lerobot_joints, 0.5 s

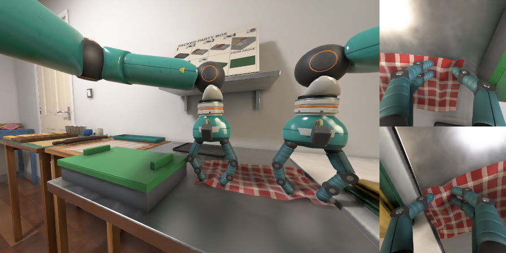R joints 114 54 -83 104 93 -79 -5, 494 -76 18, 1 4 -100, 17 98 4, 33, tips 0 -26 145, 12 25 147, -12 24 147. L joints 112 60 -83 111 -87 78 170, 474 107 18, 0 -5 -100, -9 99 -5, 35, tips 0 27 145, 12 -25 147, -12 -25 147. Torso joints 371. Base. Head 24 4. Camera 176 37 160, 91 40 -7, 40 -92 0
{"right_j1.pos": 113.9, "right_j2.pos": 53.8, "right_j3.pos": -82.8, "right_j4.pos": 103.8, "right_j5.pos": 93.4, "right_j6.pos": -78.8, "right_j7.pos": -5.2, "right_grip.pos": 26, "right_thumb_x.pos": 0.0, "right_thumb_y.pos": -25.8, "right_thumb_z.pos": 145.1, "right_index_x.pos": 11.5, "right_index_y.pos": 25.3, "right_index_z.pos": 146.5, "right_middle_x.pos": -11.5, "right_middle_y.pos": 24.0, "right_middle_z.pos": 146.8, "left_j1.pos": 112.4, "left_j2.pos": 60.1, "left_j3.pos": -82.5, "left_j4.pos": 110.6, "left_j5.pos": -86.7, "left_j6.pos": 78.1, "left_j7.pos": 170.4, "left_grip.pos": 28, "left_thumb_x.pos": 0.0, "left_thumb_y.pos": 26.6, "left_thumb_z.pos": 144.9, "left_index_x.pos": 11.5, "left_index_y.pos": -25.4, "left_index_z.pos": 146.6, "left_middle_x.pos": -11.5, "left_middle_y.pos": -25.2, "left_middle_z.pos": 146.7, "t1.pos": 370.6, "forward.pos": 0.0, "left.pos": 0.0, "turn_left.pos": 0.0, "pan.pos": 23.8, "tilt.pos": 4.0}

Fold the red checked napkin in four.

{"right_j1.pos": 113.7, "right_j2.pos": 52.9, "right_j3.pos": -82.8, "right_j4.pos": 103.1, "right_j5.pos": 93.2, "right_j6.pos": -78.6, "right_j7.pos": -5.2, "right_grip.pos": 15, "right_thumb_x.pos": 0.0, "right_thumb_y.pos": -19.5, "right_thumb_z.pos": 145.8, "right_index_x.pos": 11.5, "right_index_y.pos": 16.5, "right_index_z.pos": 146.5, "right_middle_x.pos": -11.5, "right_middle_y.pos": 13.6, "right_middle_z.pos": 146.9, "left_j1.pos": 112.3, "left_j2.pos": 59.2, "left_j3.pos": -82.5, "left_j4.pos": 110.1, "left_j5.pos": -86.9, "left_j6.pos": 77.9, "left_j7.pos": 169.1, "left_grip.pos": 16, "left_thumb_x.pos": 0.0, "left_thumb_y.pos": 19.1, "left_thumb_z.pos": 145.2, "left_index_x.pos": 11.5, "left_index_y.pos": -16.5, "left_index_z.pos": 146.6, "left_middle_x.pos": -11.5, "left_middle_y.pos": -16.3, "left_middle_z.pos": 146.7, "t1.pos": 370.2, "forward.pos": 0.1, "left.pos": 0.1, "turn_left.pos": 0.0, "pan.pos": 23.8, "tilt.pos": 4.0}
